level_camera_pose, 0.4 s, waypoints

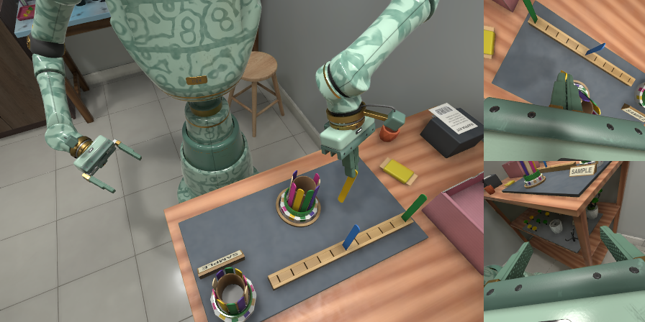R -365 648 439, 85 33 -41, -45 6 -89, 110. L 219 496 330, 26 91 -31, -75 -1 -66, 0. Base. Camera 1495, -3 81 59, 100 4 0
R409662360585533459455506411110 L555624333526591469425499434000 B500500500

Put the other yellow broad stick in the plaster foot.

L537624346532592478443500418000
